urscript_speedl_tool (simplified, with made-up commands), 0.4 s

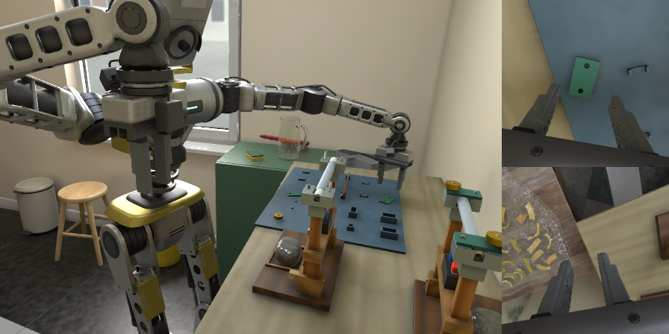R -133 190 463, 0 100 0, 44 0 90, 29. L 480 458 1117, 0 100 1, -71 -1 70, 56. Base. Camera 532, 1 34 94, 100 -2 0

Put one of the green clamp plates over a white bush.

right: speedl(in_tool([0.000, 0.000, 0.000, 0.00, 0.00, 0.00]), a=5)
right: rq_move(187)
left: speedl(in_tool([0.001, 0.002, 0.005, 0.00, 0.00, 0.00]), a=5)
left: rq_move(125)
set_base([0.000, 0.000, 0.000])
